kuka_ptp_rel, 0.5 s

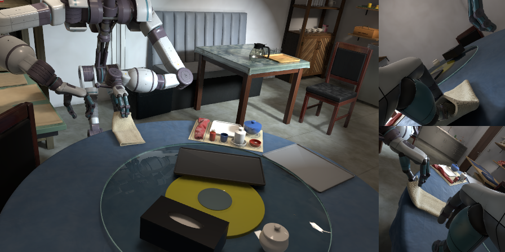R joints 95 71 -90 102 124 -49 -67, 629 -306 150, 3 14 -99, 20 97 15, 36, tips 21 30 153, 30 86 154, 6 86 154. L joints 59 25 -85 124 -29 -96 83, 547 -76 79, 51 1 -86, -86 -1 -51, 0, tips 19 -45 154, 25 -66 155, 6 -63 154. Torso joints 482. Base. Camera 2048 -608 794, -76 48 -43, 49 86 9

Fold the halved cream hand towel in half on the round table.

R: PTP_REL {A1 -0.08, A2 -0.02, A3 -0.03, A4 -0.04, A5 0.02, A6 0.03, A7 -0.06}
R: GRIP(36.0)
L: PTP_REL {A1 2.49, A2 -0.22, A3 4.91, A4 -0.03, A5 12.18, A6 0.54, A7 -3.19}
